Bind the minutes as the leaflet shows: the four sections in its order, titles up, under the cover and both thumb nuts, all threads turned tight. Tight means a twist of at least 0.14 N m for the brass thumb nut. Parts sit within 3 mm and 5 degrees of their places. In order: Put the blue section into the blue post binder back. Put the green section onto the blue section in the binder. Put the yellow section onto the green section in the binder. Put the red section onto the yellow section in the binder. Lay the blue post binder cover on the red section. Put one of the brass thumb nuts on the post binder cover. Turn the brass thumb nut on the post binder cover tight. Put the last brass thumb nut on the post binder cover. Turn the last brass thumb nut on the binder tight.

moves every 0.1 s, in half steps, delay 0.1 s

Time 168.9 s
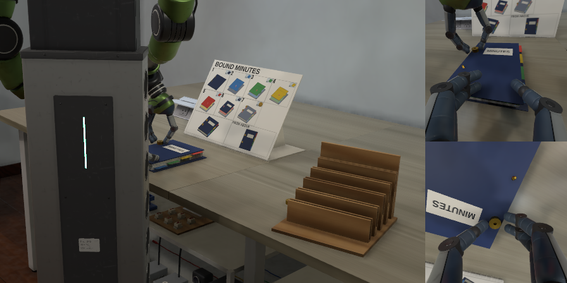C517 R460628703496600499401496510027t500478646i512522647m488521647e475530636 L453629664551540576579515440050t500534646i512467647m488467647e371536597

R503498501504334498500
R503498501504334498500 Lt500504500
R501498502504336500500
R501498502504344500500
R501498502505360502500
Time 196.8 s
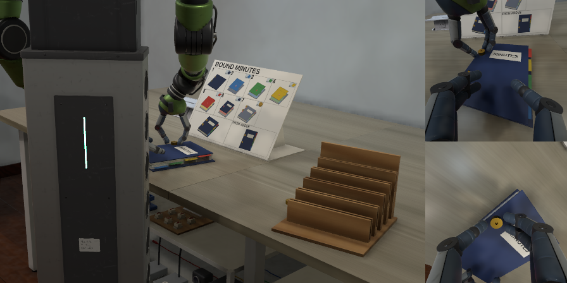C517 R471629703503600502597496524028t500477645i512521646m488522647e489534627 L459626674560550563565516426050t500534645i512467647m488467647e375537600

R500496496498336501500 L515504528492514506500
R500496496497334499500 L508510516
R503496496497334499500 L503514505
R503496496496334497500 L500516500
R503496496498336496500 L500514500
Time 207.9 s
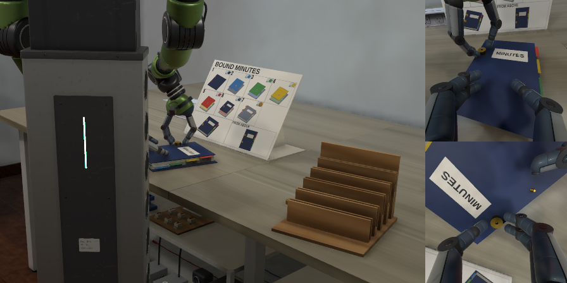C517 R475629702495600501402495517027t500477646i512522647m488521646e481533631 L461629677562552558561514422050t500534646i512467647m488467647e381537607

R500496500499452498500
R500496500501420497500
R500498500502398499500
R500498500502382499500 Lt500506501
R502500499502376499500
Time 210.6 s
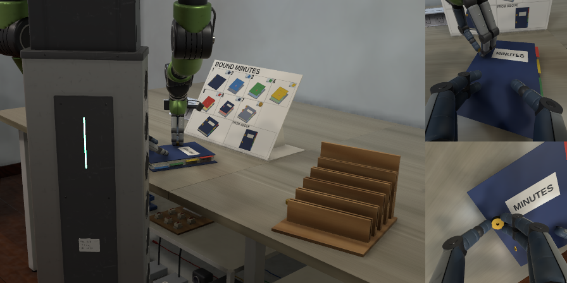C517 R474629703500600490503490401013t500485645i512515646m488514646e488536613 L461629677562552558561514422050t500534645i512467647m488467647e381537607

Rm500478490
Rt500530482
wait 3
R503500496498514501500
R504500498498528501500
R504500498498542501500 Lt500505501
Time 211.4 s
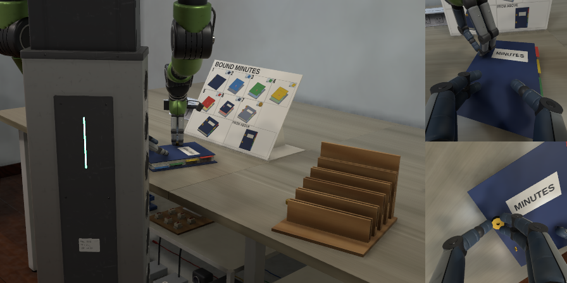C517 R474630703499600491501491400011t500485644i512515646m488512645e488536613 L461629677563552558561514422050t500534645i512467647m488467647e381537607

R504500498499550498500
R505500497499554498500
R505500497499554498500
R505500497499542498500t500529483i500473488m500491495
Rt500528484i500473488m500499500
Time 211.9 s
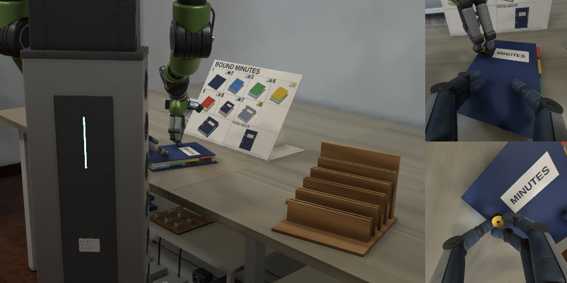C517 R475629703496600491470491405004t500486644i512518647m488495637e487536615 L461629677563552558561514422051t500535646i512467647m488467647e381537607

Ri500474489m500501501
Rt500527485 Lt500503501
hold
Rt500526486i500475490 Lt500502501
Rm500501501
R503498496t500521489i500480492m500505502 Lt500502501
R502494495502504499500t500506497i500492497m500516506
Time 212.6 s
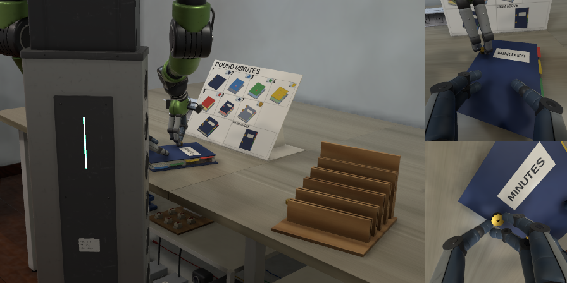C517 R475629703496600492464491407004t500486644i512518647m488496638e487536615 L461629677563552558561514422051t500535646i512467647m488467647e381537607

R503492494505504497500t500494501i500502500m500524508 Lt500501501
R505488493507504496500t500491501i500505500m500522506
R506490495507502496500t500491501
R505492497507502496500 Lt500501500
R506496499505514497500t500498500i500501500
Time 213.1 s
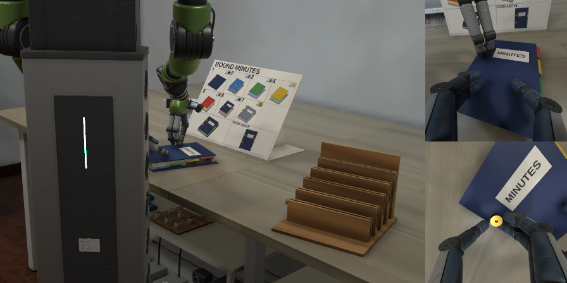C517 R475628702498600495462494408028t500476645i512522647m488521646e487537612 L461629677563552558561514422051t500535646i512467647m488467647e381537607

R504498500504528498500
R504498500502542499500t500501500
R502500499500548500500
R502500499500550500500
R502502499500550500500 Lt500501500
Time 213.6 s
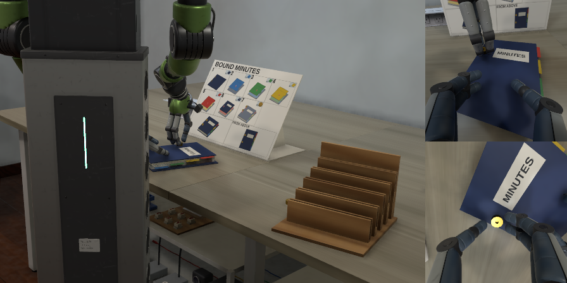C517 R476628702497600497441496420030t500476646i512523647m488522646e487536613 L461629677563552558561514422051t500535646i512467647m488467647e381537607

R502502499500544500500
R500502500500538500500
R500502500499528498500 Lt500500501
hold
R499500498
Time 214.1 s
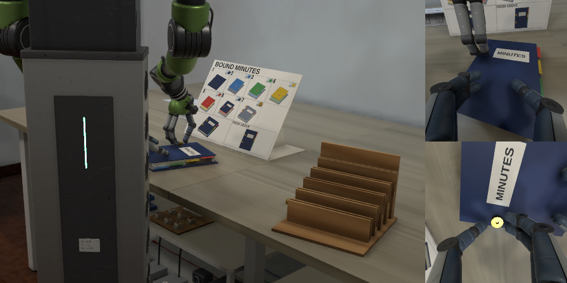C517 R476628702497600498424496436030t500476646i512523647m488522646e486536617 L461629677563552558561514422051t500535645i512467647m488467647e381537607

hold
hold
hold
R500504500 Lt500499500
R500508500499500503500
R502510499
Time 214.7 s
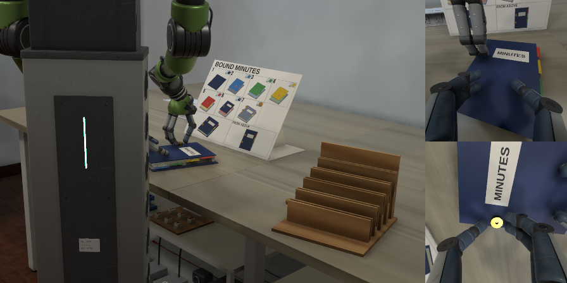C517 R476629702497600498422496437029t500476645i512523647m488522646e485536617 L461629677563552558561514422050t500534645i512467647m488467647e381537607

R500508500
hold
R499508498
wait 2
R499506498t500507501i500491500m500492500
Rt500503500i500498500m500498500
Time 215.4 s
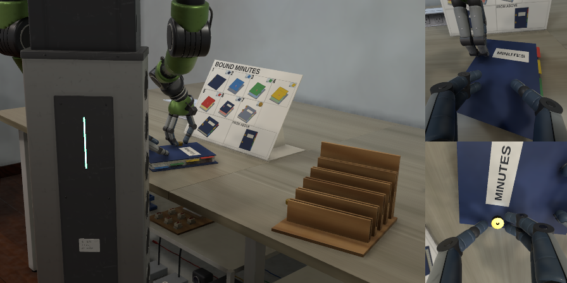C517 R477629702497600498422496437028t500477645i512523647m488522646e485536617 L461629677563552558561514422050t500534645i512467647m488467647e381537607

Rt500513496i500490497m500490497
Rt500525489i500481493m500481493 Lt500500501
Rt500530483i500475488m500476489
Rt500525486i500478490m500480491
R499500498498500501500t500525486m500480491
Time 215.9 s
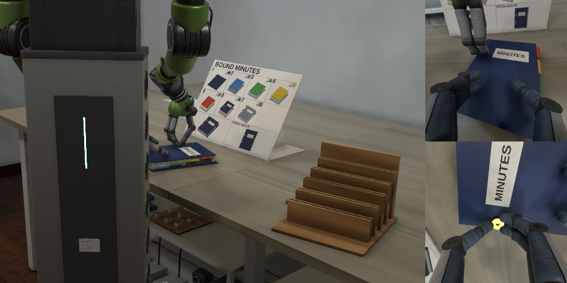C517 R477630702496600498422496437009t500488642i512514645m488513644e485536618 L461629677563552558561514422050t500534646i512467647m488467647e381537607

R499500498498502501500i500478490
R499500498498512501500
R499500498500522500500
R499500498500532500500
R498500496500536500500
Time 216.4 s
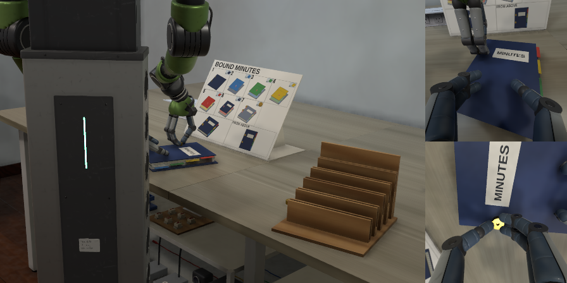C517 R477629702496600497419495442009t500488642i512514645m488513645e485536619 L461629677563552558561514422050t500534646i512467647m488467647e381537607

R499502498500538500500
R499502498500538500500
R499502498500528500500
hold
R499500498
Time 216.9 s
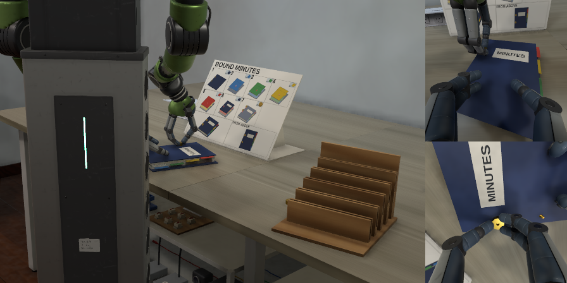C517 R477630702496600499408495462009t500488642i512513645m488513645e484535622 L461629677563552558561514422050t500534646i512467647m488467647e381537607

hold
hold
Lt500501500
R499502498498504501500
R499502498498516501500
R499500498500528500500
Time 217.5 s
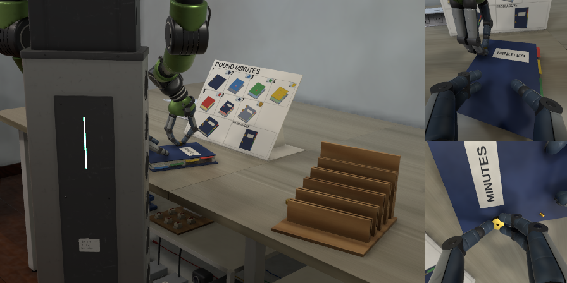C517 R477630702495600498406495467009t500488642i512513645m488513645e484535622 L461629677563552558561514422050t500534645i512467647m488467647e381537607

R499500498500538500500
R499500498500540500500
R499500498500532500500
Lt500500501
hold
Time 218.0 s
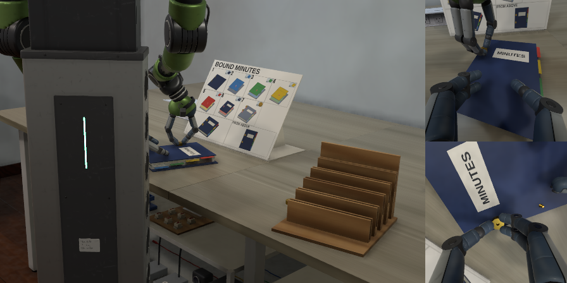C517 R477630702495600500401495486009t500488642i512513645m488513645e483534626 L461629677563552558561514422050t500534645i512467647m488467647e381537607

Rt500524488m500479490
hold
hold
R499502498500518500500
R499502498500534500500 Lt500500499
R499500498500548500500 Lt500500499
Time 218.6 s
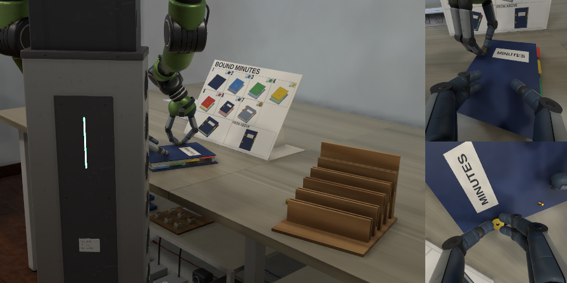C517 R477630702495600500400495494009t500487643i512513645m488513645e483534627 L461629677563552558561514422050t500534645i512467647m488467647e381537607

R499500498500552500500 Lt500499500
R499500498498554501500 Lt500500501
R499500498498552501500
R499500498498540501500
R499500498500524500500
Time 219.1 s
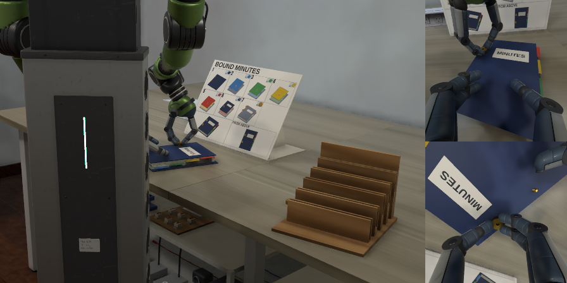C517 R477630702495600501404495527009t500487643i512513645m488513645e482532632 L461629677563552558561514422050t500534645i512467647m488467647e381537607

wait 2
Lt500500501
hold
R498502501500504500500
R497502499500518500500
R497500499500534500500
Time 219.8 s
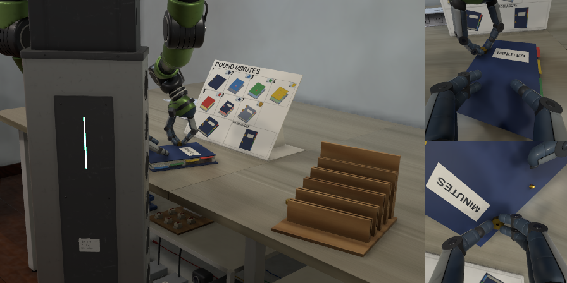C517 R477630702495600502405495531009t500487643i512513645m488513645e482532633 L461629677563552558561514422050t500534646i512467647m488467647e381537607

R499500498500548500500
R499500498500554500500
R499500498500556500500
R499502498500552500500
R497500499498540501500
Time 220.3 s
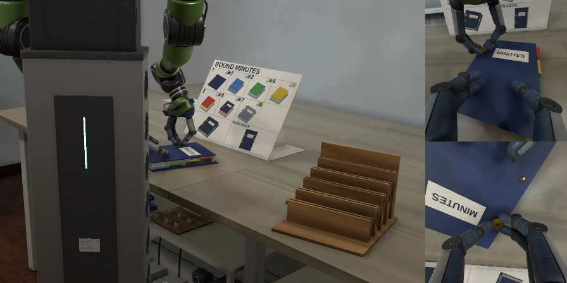C517 R477630701496600503421495561009t500487643i512513645m488513645e481531637 L461629677563552558561514422050t500534646i512467647m488467647e381537607

hold
R498500501
hold
hold
hold
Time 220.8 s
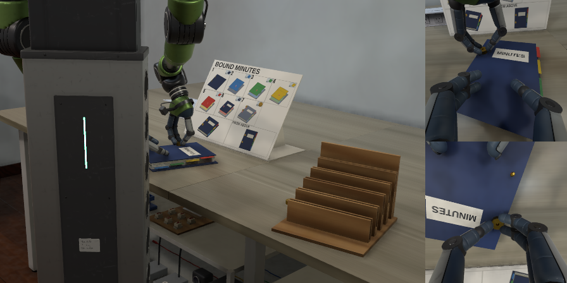C517 R477629701496600503428496569009t500487643i512513645m488513645e482530639 L461629677563552558561514422050t500534646i512467647m488467647e381537607

R500502500503518501500
R497502499503534501500
R497500499500548500500
R497500499500552500500
R498500501500556500500 Lt500501500
R498500501500554500500
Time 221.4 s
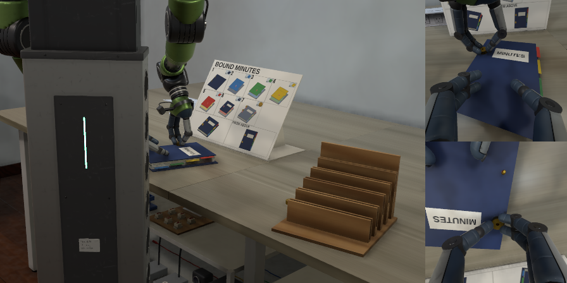C517 R476630701498600504449495586009t500487643i512513645m488513645e482529641 L461629677563552558561514422050t500534646i512467647m488467647e381537607

R498500501500540500500
hold
hold
hold
hold
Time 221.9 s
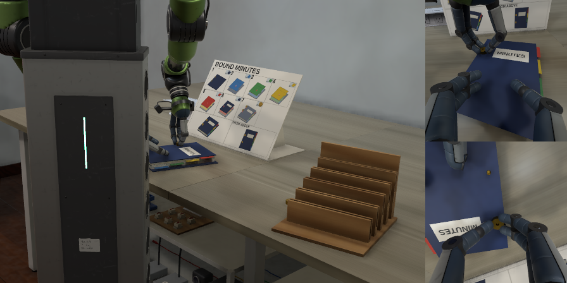C517 R476630701498600504464495593009t500487643i512513645m488513645e483529642 L461629677563552558561514422050t500534645i512467647m488467647e381537607

R500500500501518502500
R498502501501536502500
R498502501501548502500
R498500501500554500500 Lt500500501
R498500501500556500500
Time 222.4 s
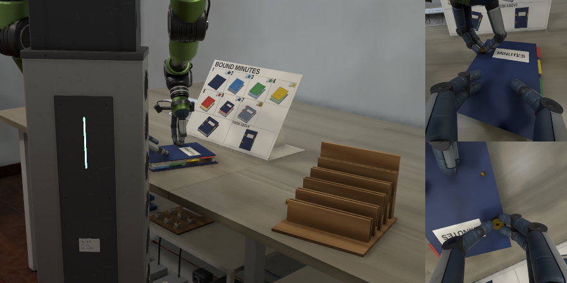C517 R476630701499600505480495598009t500487643i512513645m488513645e484529643 L461629677563552558561514422050t500534645i512467647m488467647e381537607

R498500501500554500500
R498500501500540500500
hold
hold
hold
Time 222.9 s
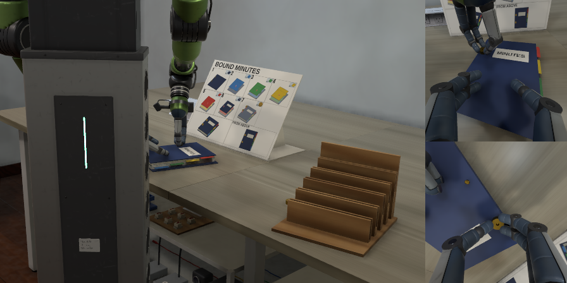C517 R476629701500600504507496600009t500487643i512513645m488513645e485529643 L461629677563552558561514422050t500534646i512467647m488467647e381537607

Ri500480490m500478489
hold
R500500500502506499500
R500500500502518499500
R500502500500532500500
R500502500500542500500
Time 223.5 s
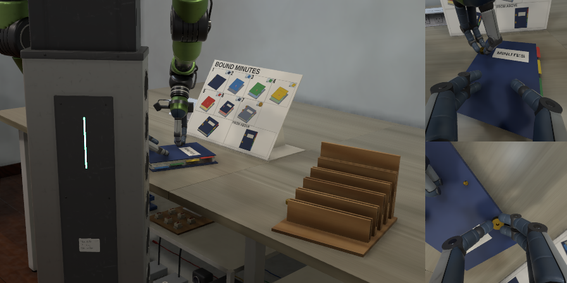C517 R476629701501600505514495599009t500487643i512513645m488513645e485529642 L461629677563552558561514422050t500534646i512467647m488467647e381537607

R500502500500544500500 Lt500501500
R500500500500534500500
hold
hold
hold
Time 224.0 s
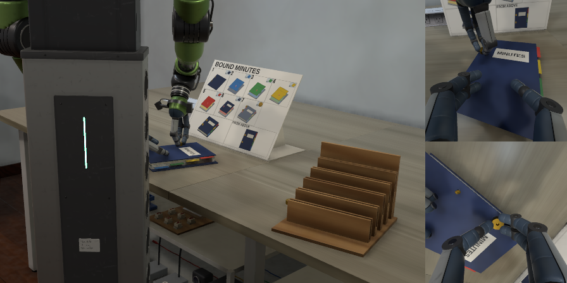C517 R476629701502600504532496594009t500487643i512513645m488513645e486529641 L461629677563552558561514422050t500534645i512467647m488467647e381537607

hold
L495504496
L495496496t500500501
L495486496
L497478495
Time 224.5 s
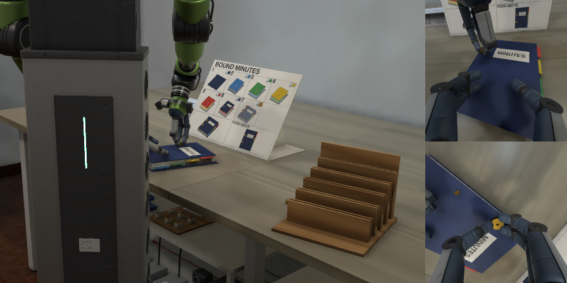C517 R476629701501600504533496594009t500487643i512513645m488513645e486529641 L460628676562553558561515422051t500535646i512467647m488467647e380537606

R496502502 L501478497
R490502503 L501484497
R484502504 Lt500500499
R476500506
R471500506
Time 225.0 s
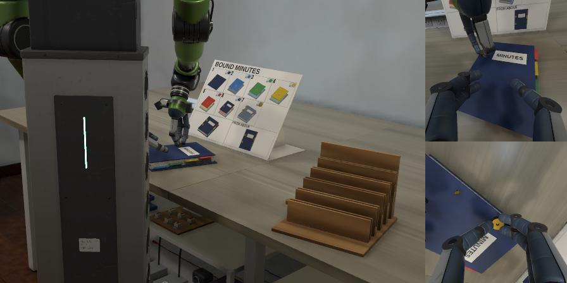C517 R475630702502600504533495594009t500487643i512513645m488513645e486529642 L461626676561553558561516422050t500534646i512467647m488467647e378537604

R467500506
R471500504
R474500502 L499498498
hold
hold
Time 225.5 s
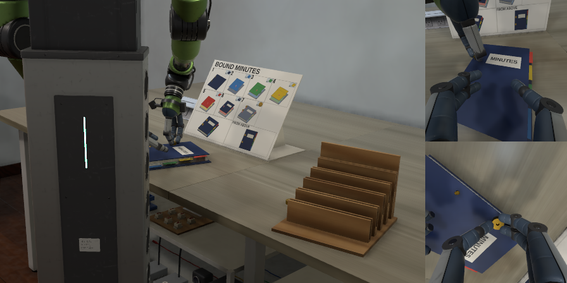C517 R469629703502600504533496594009t500487643i512513645m488513645e484528644 L461625676561553558561516422051t500534645i512467647m488467647e378537603

hold
R497502499
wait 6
L497500499
hold
hold
hold
R497496499t500518491i500484493m500482492
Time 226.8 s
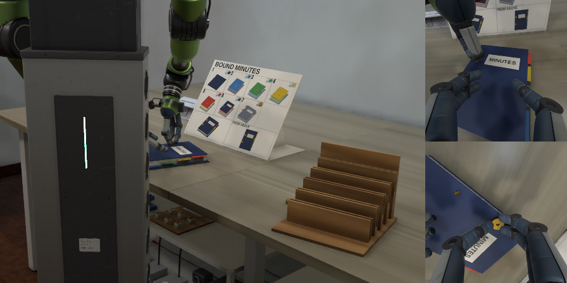C517 R469630703502600504533496594009t500487643i512513645m488513645e484528645 L460625676561553558561516422051t500534645i512467647m488467647e378537603

R497490499t500506498i500494498m500494498
Rt500499500i500501500m500501500
R499492498t500498500i500502500m500502500
Rt500497500i500503500m500503500
Rt500497500i500504500m500504500
Rt500493501i500507500m500507500
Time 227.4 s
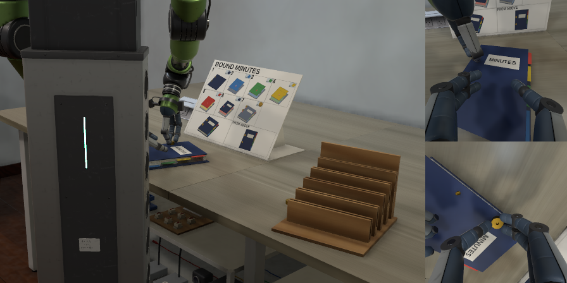C517 R469628703502600504534496594015t500484643i512516646m488516645e484528644 L460625676561553558561516422051t500534645i512467647m488467647e378537603

Rt500494502i500506501m500506501
Rt500495502i500505501m500505501
Rt500497501
Rt500498500i500502500
Rt500498500
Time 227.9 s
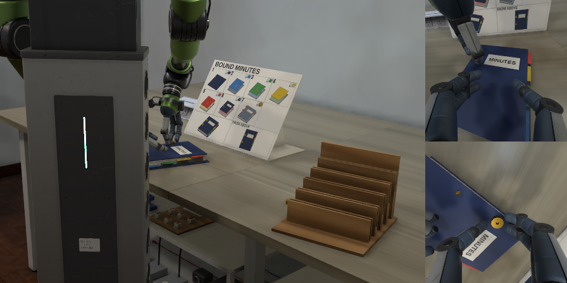C517 R469628703502600504534496594031t500475645i512524646m488523646e484528644 L460625676561553558561516422051t500534645i512467647m488467647e378537603

Ri500501500
R498496496
hold
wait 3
R501492497 L503476496509496491500
R501482497 L506450495518494482500
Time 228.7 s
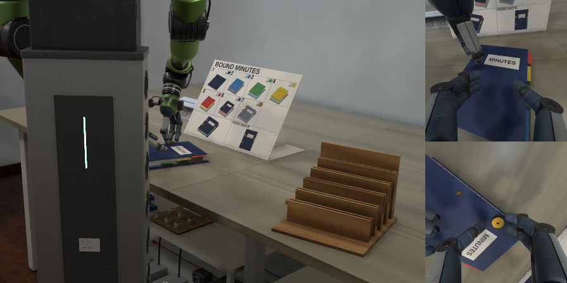C517 R469628703502600504534496594031t500475645i512524646m488523646e484528643 L460625676562552559561516422051t500534645i512467647m488467647e378537603

R501472497 L503420489526498473500
R504464498503502501500 L502404486530500466500
R522466491511502503500 L503418485527486466500
R544468484521504505500 L504450487520468469500
R577476467531502508500 L496500484509456482500
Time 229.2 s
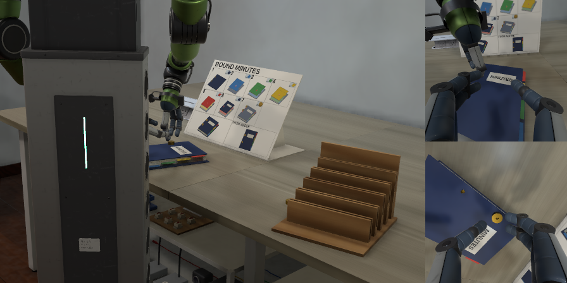C517 R471622703500600508535492593031t500475645i512524646m488523646e486532635 L462609675565529570569515429051t500535645i512467647m488467647e372536595

R604478453541498510500 L481544476498452496500
R626480434543492514500 L469570471489460510500
R636484420540482515500 L465578467486468516500
R636496406528472519500 L469570471486478516500
R630512399516462523500 L475558477490486514500
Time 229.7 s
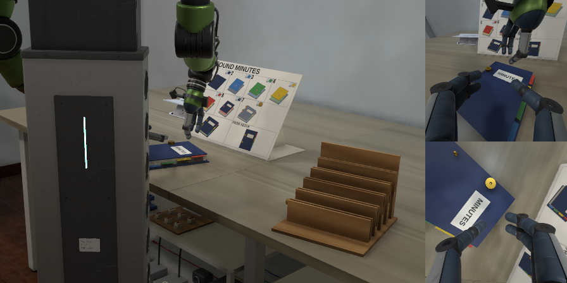C517 R491619693491594531532473591032t500475645i512524646m488523646e490537607 L457619671546532583584514448051t500535645i512467647m488467647e370536597

R620526388507458530500 L484540486
R612532378499456537500 L491522491496496505500
R605530369494462541500
R598524363494468544500
R592516357494478539500
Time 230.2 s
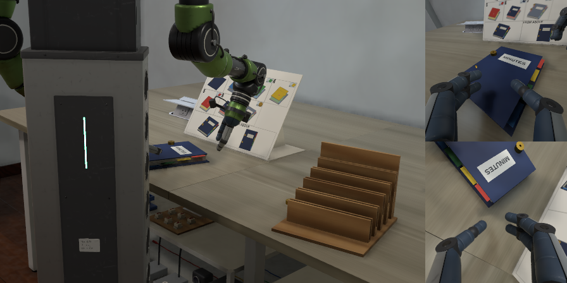C517 R514623670461587529513474596032t500475645i512524646m488523646e491537607 L454625669540538584586517452051t500535645i512467647m488467647e370536598

R588510353494486532500
R585508352491496518500
R581510352488504504500
R578512351485510488500
R575514350483516475500
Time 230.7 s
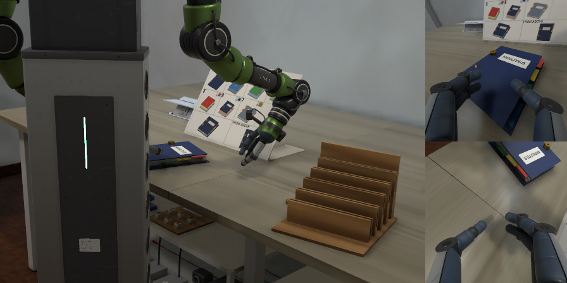C517 R530626642446581524512479597032t500475645i512524646m488523646e496537608 L455625669540538584586517452051t500535645i512467647m488467647e370536598

R571512350477520465500
R567508352475524457500
R562500359471524452500
R557492367471524449500
R549486382471522452500
